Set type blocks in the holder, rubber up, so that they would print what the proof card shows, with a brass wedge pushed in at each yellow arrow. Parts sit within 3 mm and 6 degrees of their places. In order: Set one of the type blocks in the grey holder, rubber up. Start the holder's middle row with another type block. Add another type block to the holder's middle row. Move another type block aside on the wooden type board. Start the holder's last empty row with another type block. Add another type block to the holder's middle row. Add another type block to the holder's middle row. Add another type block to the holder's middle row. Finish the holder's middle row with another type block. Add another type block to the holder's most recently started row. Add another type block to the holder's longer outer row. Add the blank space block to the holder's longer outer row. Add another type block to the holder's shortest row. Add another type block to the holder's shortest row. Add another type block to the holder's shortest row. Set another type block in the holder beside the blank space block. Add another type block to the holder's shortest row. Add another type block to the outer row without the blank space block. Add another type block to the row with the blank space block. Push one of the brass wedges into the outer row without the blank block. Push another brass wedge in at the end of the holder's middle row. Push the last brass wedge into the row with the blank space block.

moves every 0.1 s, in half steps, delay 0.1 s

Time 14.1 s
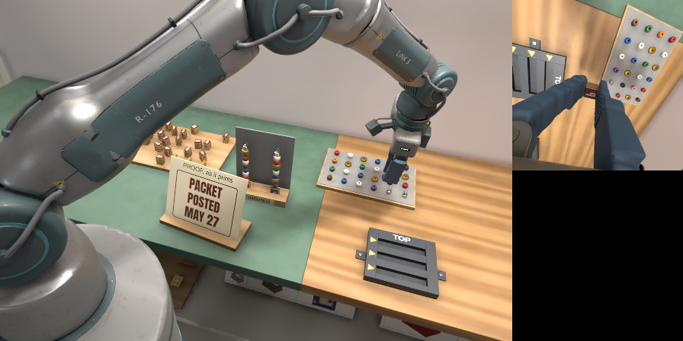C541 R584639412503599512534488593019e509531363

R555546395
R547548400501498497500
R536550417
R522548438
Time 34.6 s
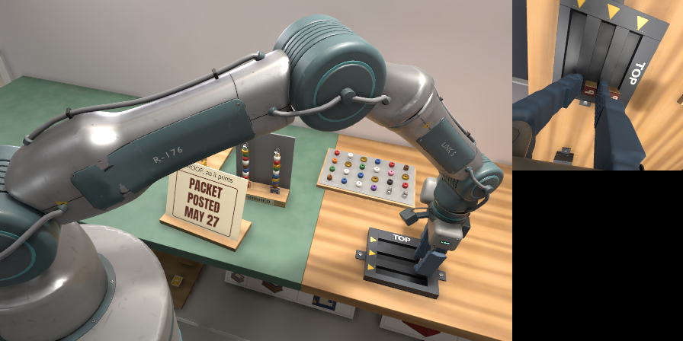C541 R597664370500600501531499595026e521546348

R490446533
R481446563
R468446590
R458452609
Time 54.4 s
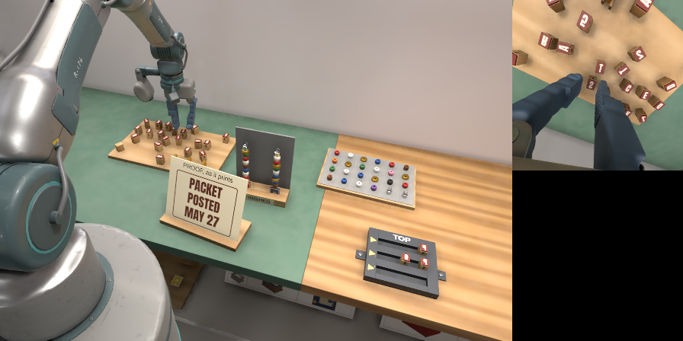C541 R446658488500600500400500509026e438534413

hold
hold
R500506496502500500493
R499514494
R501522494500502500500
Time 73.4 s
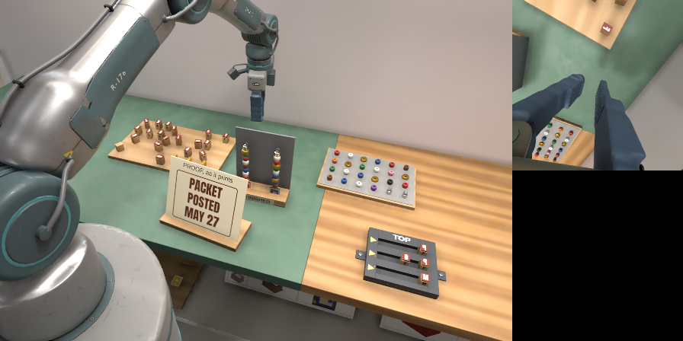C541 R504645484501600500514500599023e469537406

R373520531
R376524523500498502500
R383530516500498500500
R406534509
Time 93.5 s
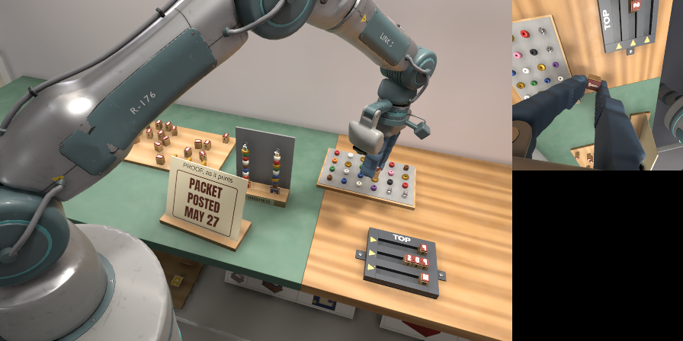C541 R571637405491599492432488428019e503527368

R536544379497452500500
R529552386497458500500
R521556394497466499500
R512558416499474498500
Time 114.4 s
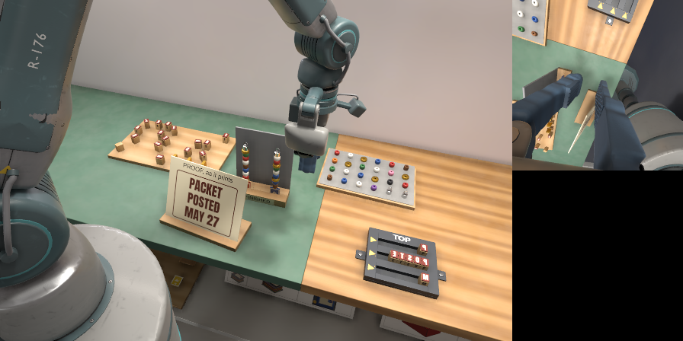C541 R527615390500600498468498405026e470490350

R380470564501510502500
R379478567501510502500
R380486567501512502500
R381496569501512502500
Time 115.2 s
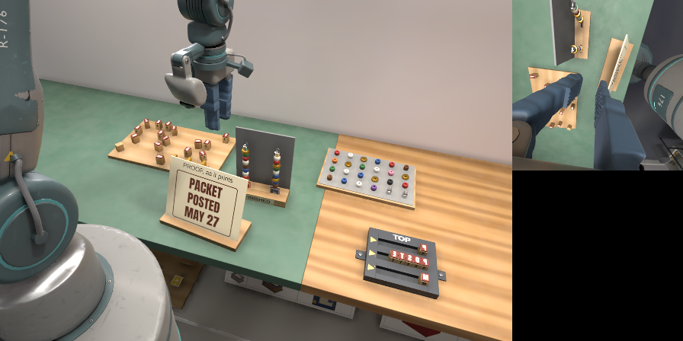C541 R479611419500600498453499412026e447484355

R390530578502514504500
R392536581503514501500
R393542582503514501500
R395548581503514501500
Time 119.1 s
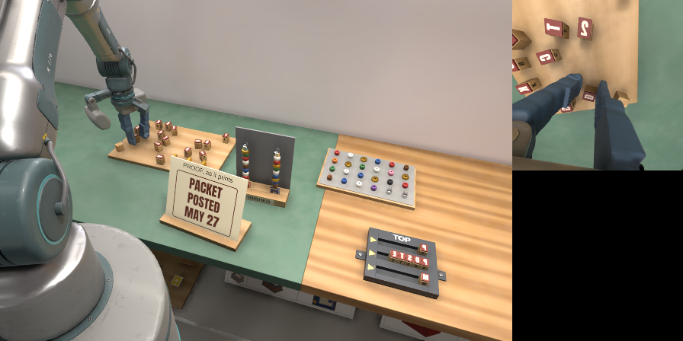C541 R412666478500600500429500430026e419532412

R501498499
hold
hold
R500498497500500500489
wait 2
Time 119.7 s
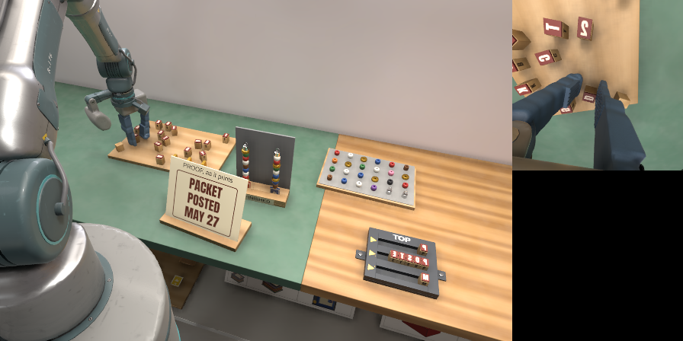C541 R412666478500600500429500430024e419533412

hold
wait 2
R501478499
R503458497
R504436493500502500500
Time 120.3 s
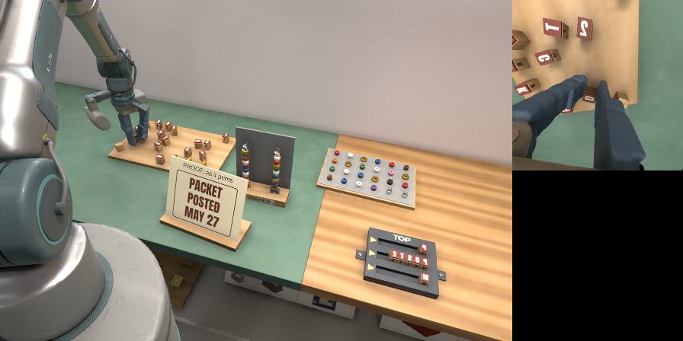C541 R412665478500600500429500430019e419532412

R511426486500506500500
R528414469499514501500
R546408450499520501500
R562406435499528501500
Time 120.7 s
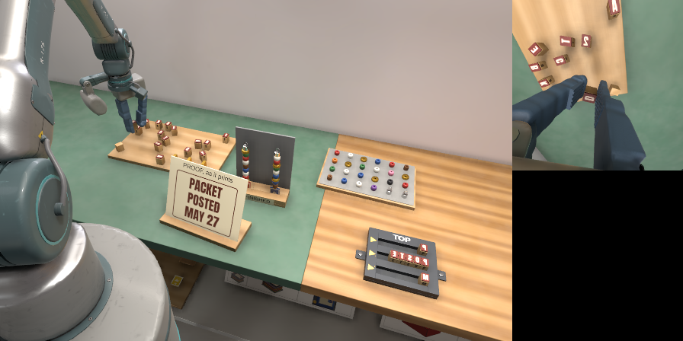C541 R415651475500600500426500433019e421521405

R571410427497534500500
R579416421497538500500
R584422421496540502500
R588430419496544503500
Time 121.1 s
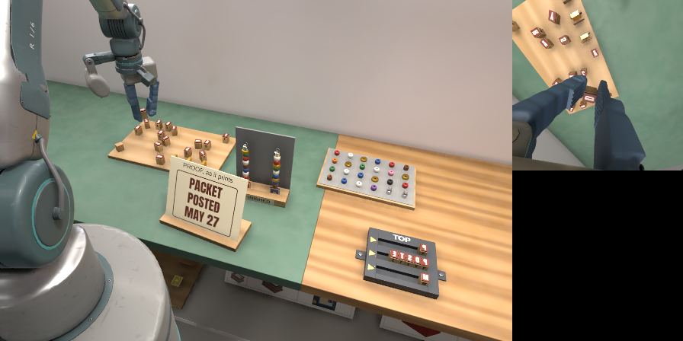C541 R427634463499600501414499449019e429503390

R592436419497548501500
R595444420497552501500
R600448419498554501500
R603458418498554502500
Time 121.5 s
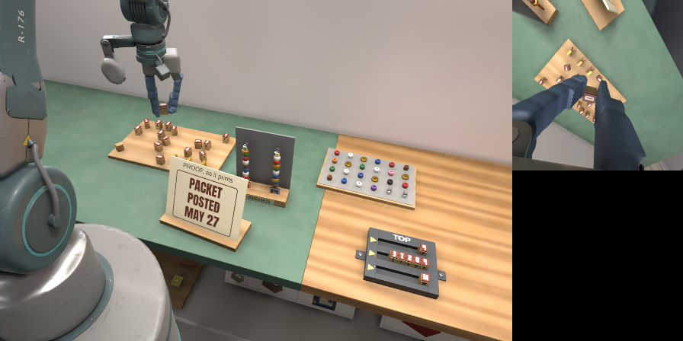C541 R448619444496600501401497484019e438491374

R606464419498556502500
R608472421498558502500
R611478423498560502500
R613486423500560500500
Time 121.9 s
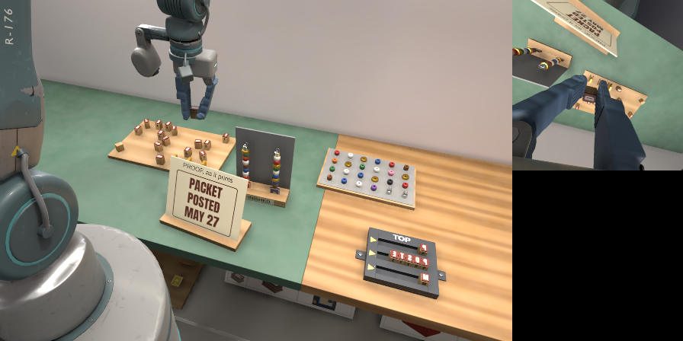C541 R467612430494600502402494519019e445486360

R615492424500560500500
R615500426500560500500
R617508431500562500500
R617516433500560500500
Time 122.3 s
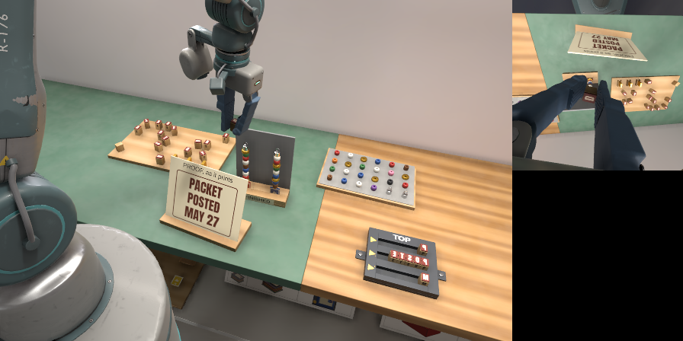C541 R493610412493600506422491562019e452484352

R620522434500558500500
R620530435501558498500
R619538439501558498500
R615546442501554498500
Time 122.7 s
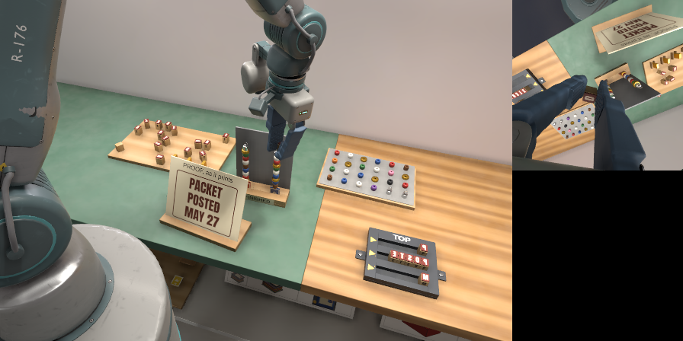C541 R518614399495599509455490589019e465488350

R616552444501552498500
R615558447502550499500
R611564450503546496500
R607572454502542496500
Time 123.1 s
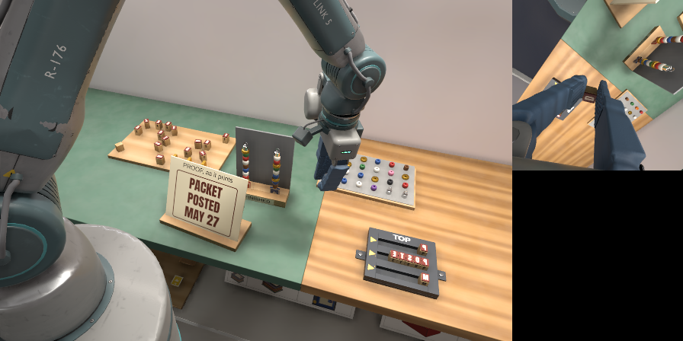C541 R542625388498599512491488599019e481496349

R605580458500540496500
R598586462500536498500
R589590468502530498500
R569586477502522498500
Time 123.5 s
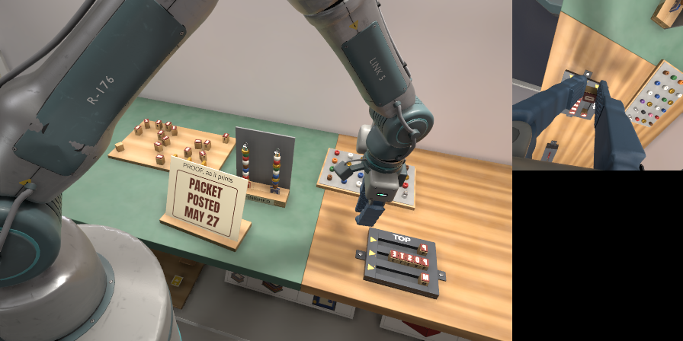C541 R564641379502599512519487597019e499510348

R548574484501516496500
R524554491501510496500
R507536496
R501516497
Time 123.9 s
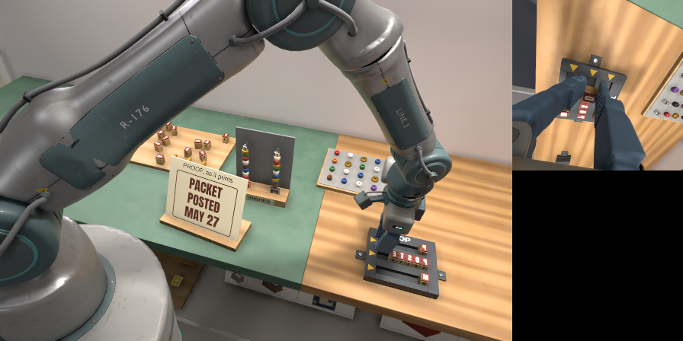C541 R574657376504599513531486594019e510523348

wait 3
R497498499
hold
R495498497
hold
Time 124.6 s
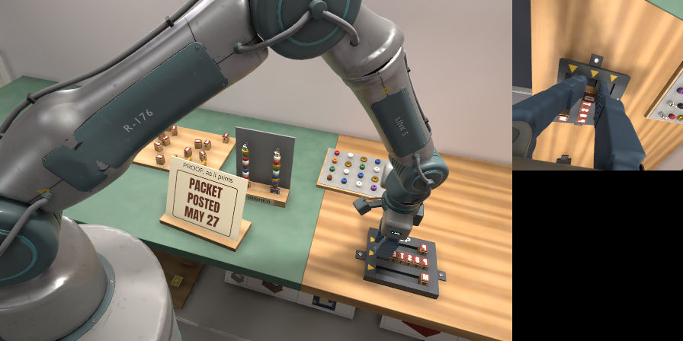C541 R575659376505599513531486594019e511524348

R496496499
hold
hold
hold
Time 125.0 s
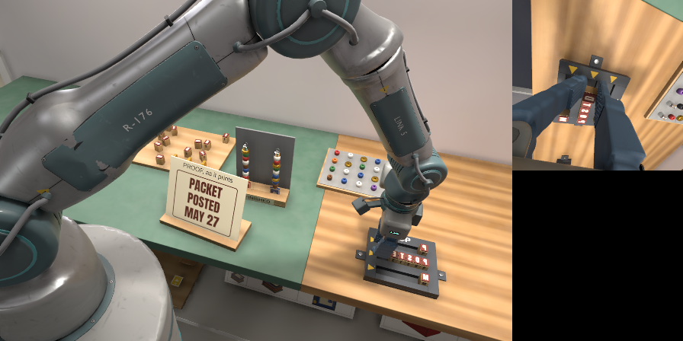C541 R574659376505599513531486594019e510524348

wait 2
R500508500504500499500
R503518503508498499500
R503520501
R499516498
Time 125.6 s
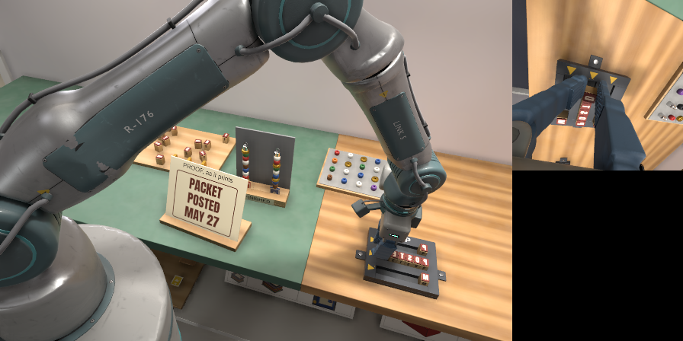C541 R575661376505599516531484594019e512526348

R495512497
R497506497
R497502497
R497502497
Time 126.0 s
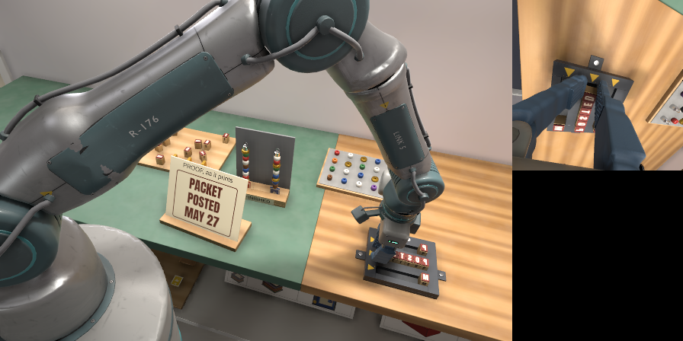C541 R575664376505598517530483594019e513528348

R497504499494500502500
R500504500487500504500
R502504499483500505500
R504502499483500505500
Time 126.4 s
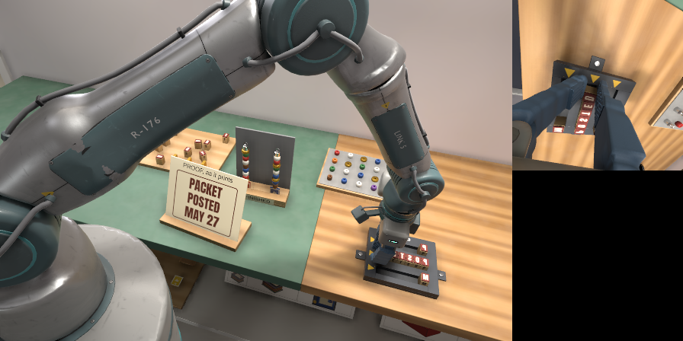C541 R575666376503599512530487594019e513529349

R505500496488500502500
R505500496
R501498497
R499496498500500500500
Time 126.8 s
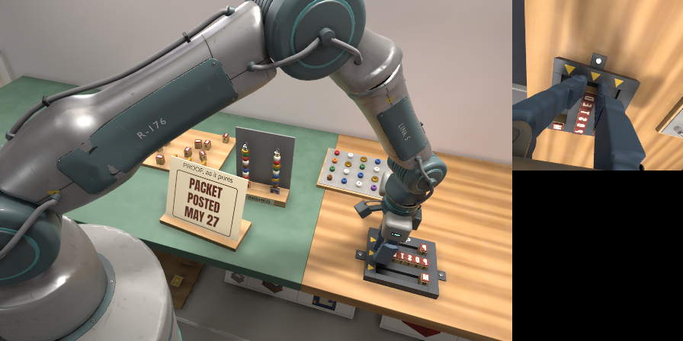C541 R576666376501600503531496595019e514532352

hold
R499498498
R499498498500500500510
R499496498500500500507
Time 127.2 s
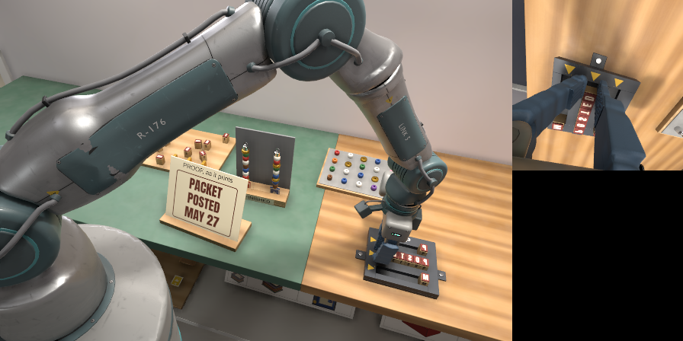C541 R576666376501600503531497595019e514532352

hold
hold
hold
hold
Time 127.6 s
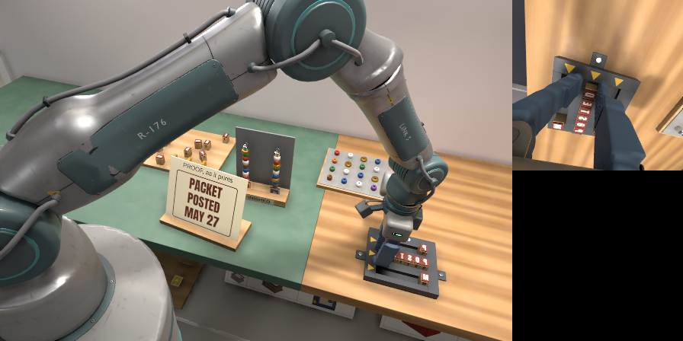C541 R576666376501600503531497595026e514532352

R498498501
hold
hold
hold
R498478501
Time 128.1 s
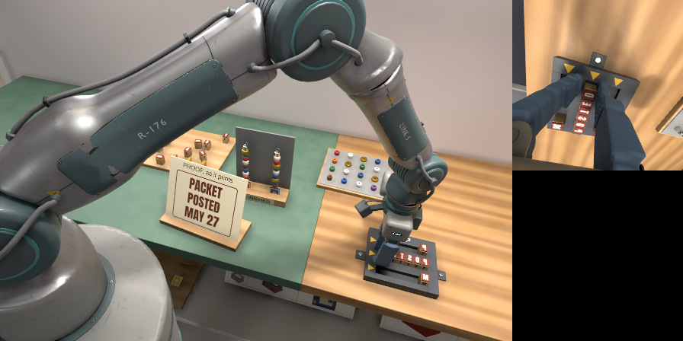C541 R576666376501600503531497595026e514532352

R499458503
R500446519
R500446540
R501444573500498500500
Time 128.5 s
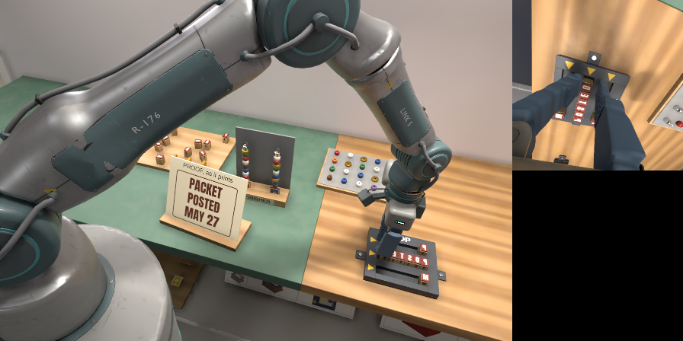C541 R577659379501600503531497595026e512528353

R497444602500496500500
R491450623500496500500
R483456629500496500500
R476462628500496500500
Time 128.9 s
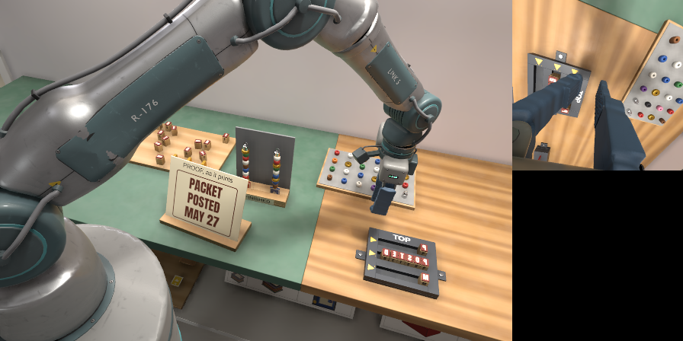C541 R576648401501600503529497596026e507527362

R468468626500496500500
R457474627500494500500
R449476624502494499500
R439482620502494501500
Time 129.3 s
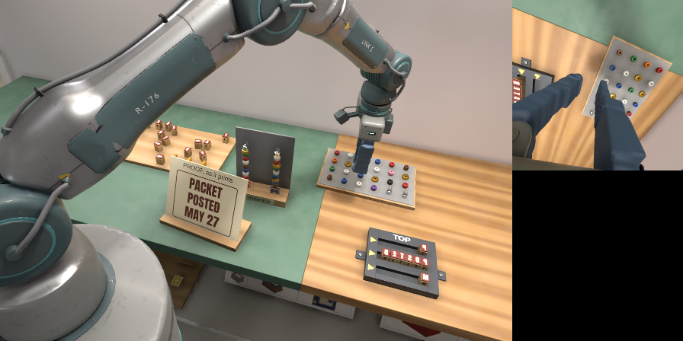C541 R570643425501600502526498597026e502532375

R430484615500494502500
R420490610500494500500
R409494603500494500500
R399496592500494500500
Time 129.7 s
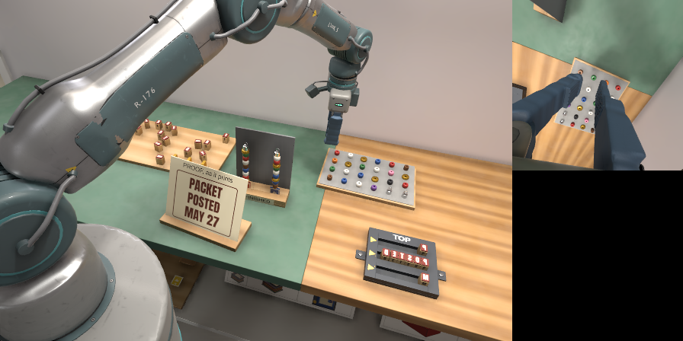C541 R556640450500600501522499598026e494536388

R390500582500494500500
R384504572502494500500
R378506563502494500500
R373508551500494502500
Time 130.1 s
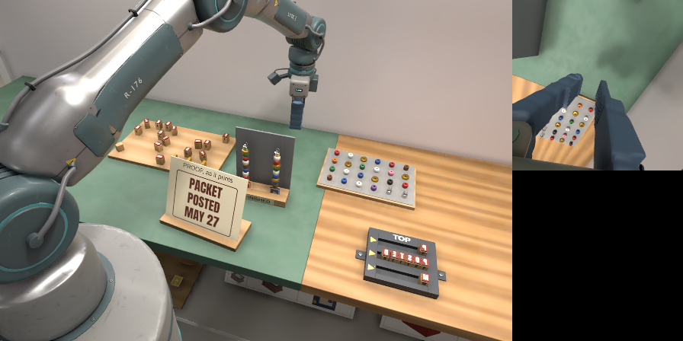C541 R531641470501600501517499599026e483537397

R369510540
R367514528500496500500
R363516520500494500500
R362518511
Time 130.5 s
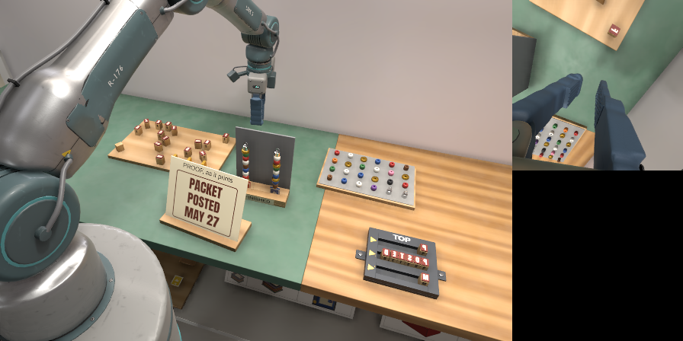C541 R507644478500600501514499599026e469532403

R363522503500496502500
R369526496500496502500
R376530490498496500500
R398534485
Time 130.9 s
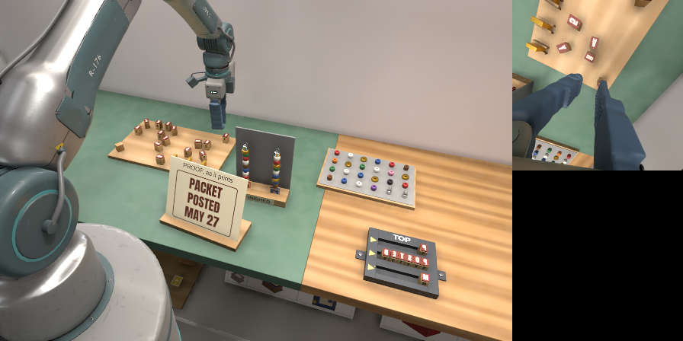C541 R476650480500600500511500599026e455528406

R422536486
R457532488
R483526494
R498514498
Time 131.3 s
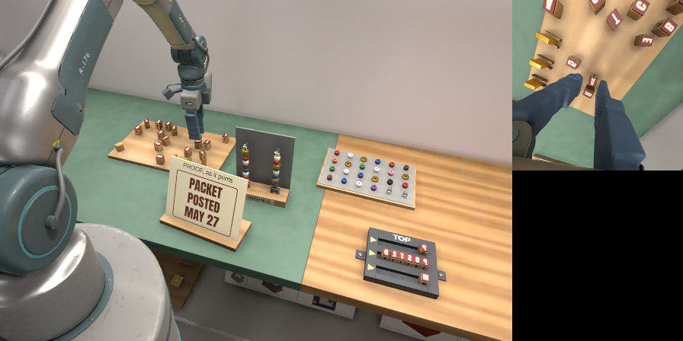C541 R462657478501600500510500600026e447528408

hold
hold
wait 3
R500496496
hold
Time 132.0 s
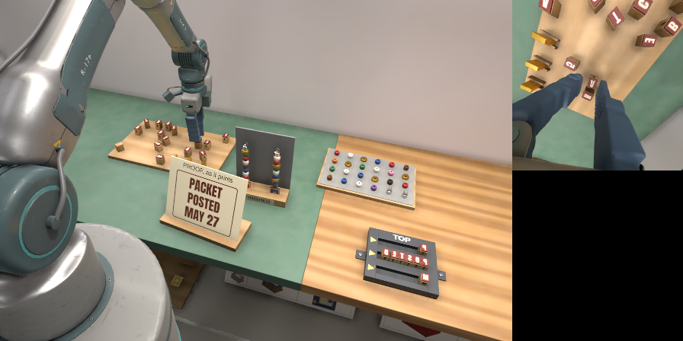C541 R462659478500600500510500600026e447529409

hold
hold
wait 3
R498506500500500500493
R498514500
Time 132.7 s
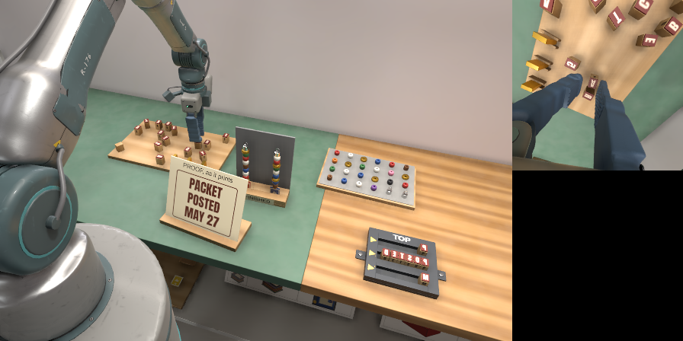C541 R462659477500600500510500600026e447529409

R498520498
R498520496
R498522496
R498522496
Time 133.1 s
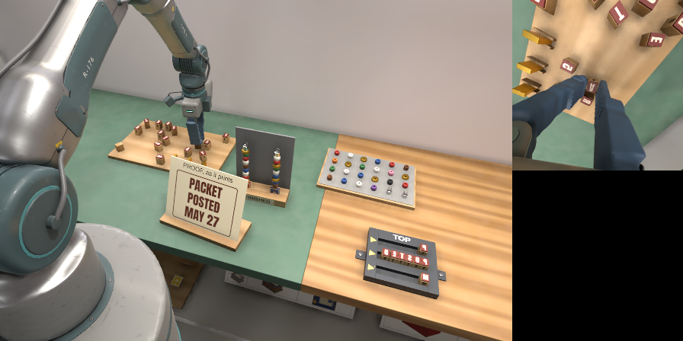C541 R462663477500600499510501600019e448532410

R500514496502500500500
R500508496
hold
hold
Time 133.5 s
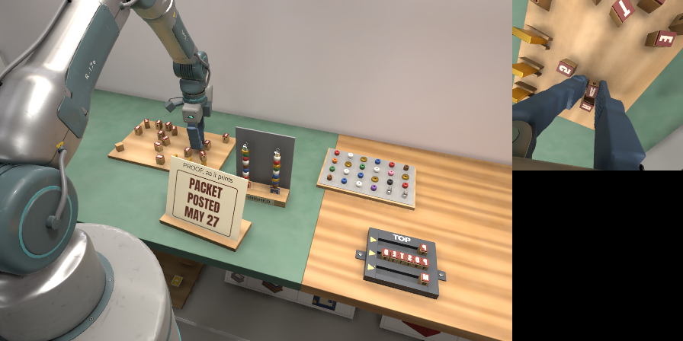C541 R462667477500600500510500600019e448534411

hold
R498498498500500500492
hold
hold
hold
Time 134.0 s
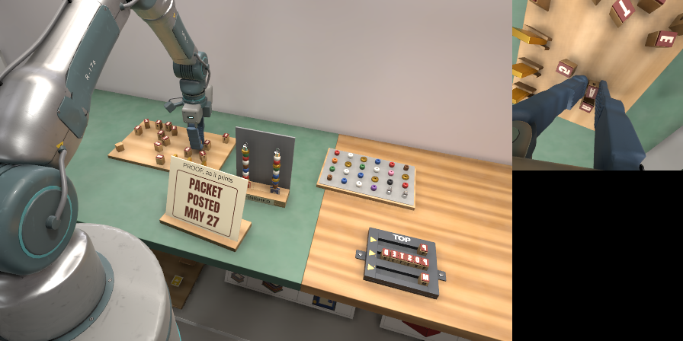C541 R462667477500600500510500599016e448534412

R500496498
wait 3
R498482498
R498466498
R498460498
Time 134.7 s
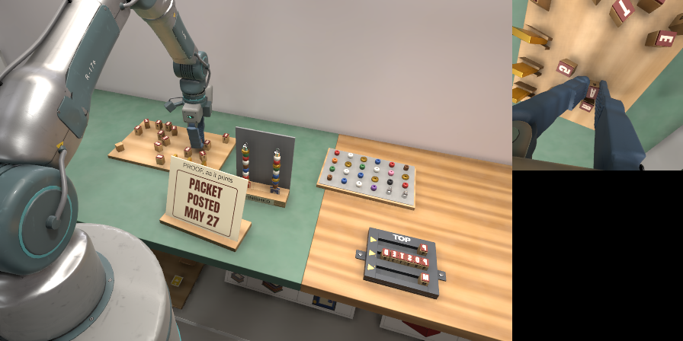C541 R462666477500600500510500599015e448533411

R498466498
R498476498500498500500
R496482500500494500500
R492490503500484500500
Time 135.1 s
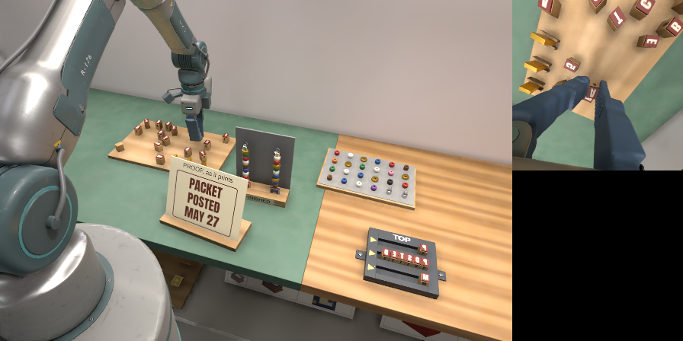C541 R462659477500600500510500600015e447529409

R487494507500474500500
R482498509500464500500
R482500510500460500500
R485504507500468500500
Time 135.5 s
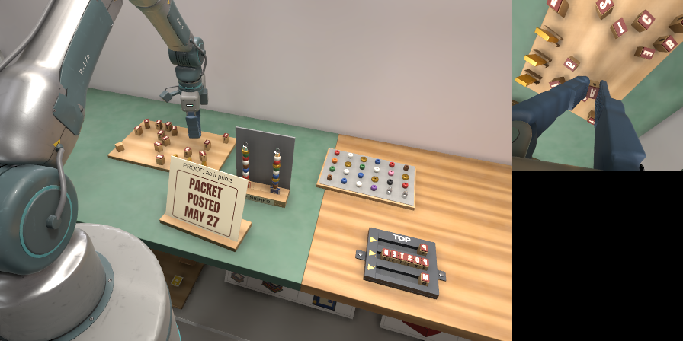C541 R460658479500600500496500600015e446529409

R489508504500480500500
R495520503502490500500
R498532500
R499534498
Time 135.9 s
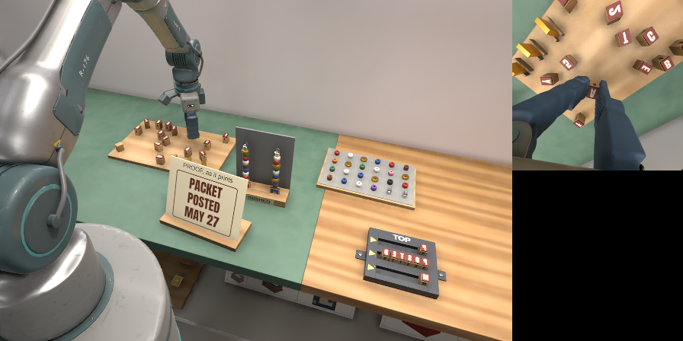C541 R458661481500600500475500597015e445532411

R499524498
R499512498
hold
hold
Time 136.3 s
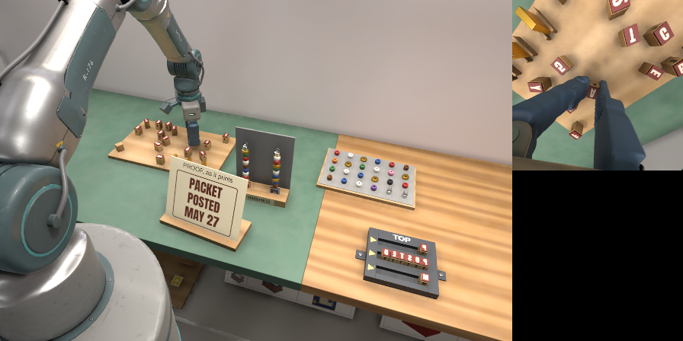C541 R458667481500600500475500597015e445536413

hold
R499496498500500500510
R499496498500500500505
hold
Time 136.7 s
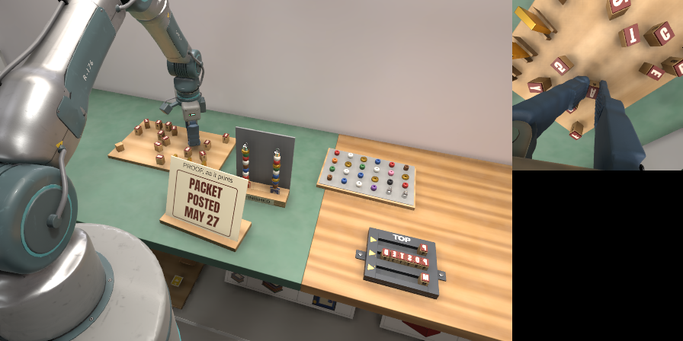C541 R457667480500600500475500597021e445535413

hold
hold
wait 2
R500498500
hold
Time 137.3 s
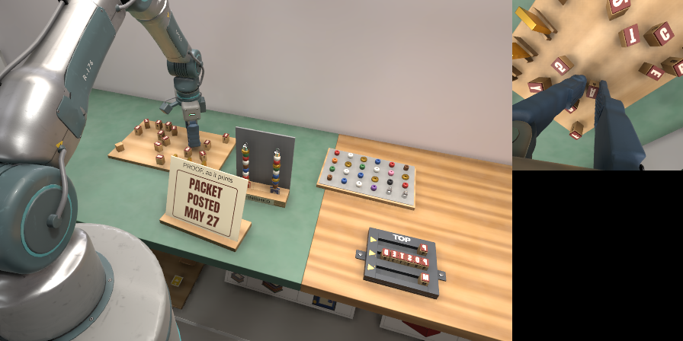C541 R457667480500600500475500597020e445535413

hold
hold
R498482499
R498470499
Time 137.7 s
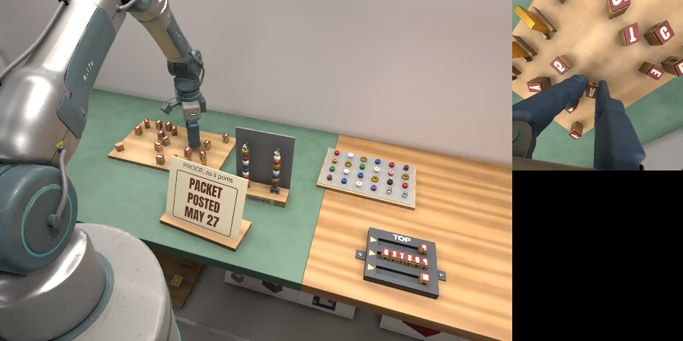C541 R458667481500600500475500597020e445536413

R498468499
R499480498500502500500
R500486500500510500500
R500490500498522500500
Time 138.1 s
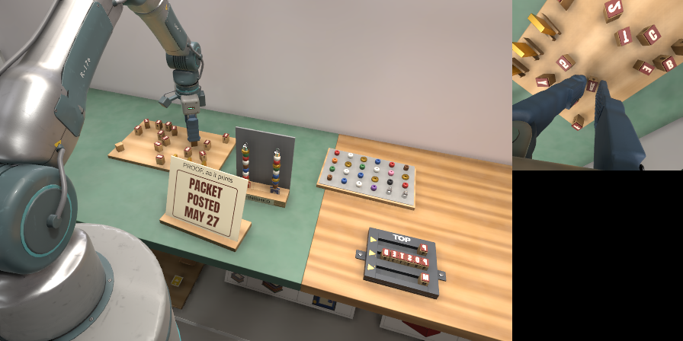C541 R457662481500600500476500597020e445533411

R502490499498540500500
R502492498500556500500
R502490500502568500500
R502490500500576500500
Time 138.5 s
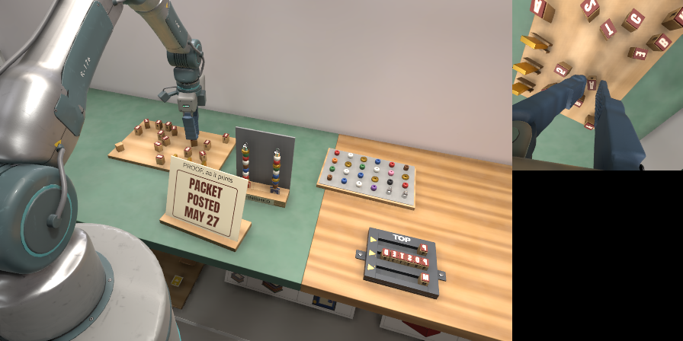C541 R458660481500600500508500600020e445532411

R502490500500580500500
R504492499499580498500
R504492498499580498500
R503490501500578500500
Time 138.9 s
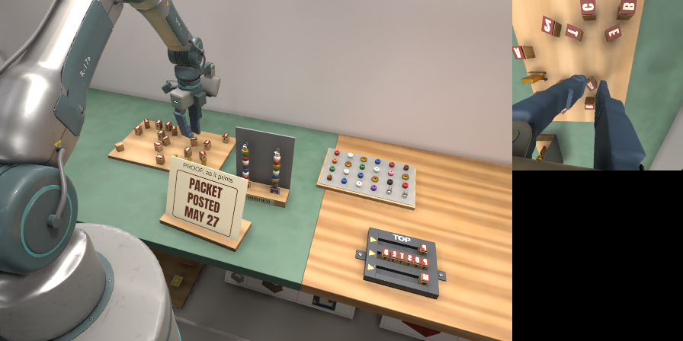C541 R459659482500600500561500579020e445531411

R503490500500574500500
R503490500500568500500
R503492499500554500500
R503494499500538500500
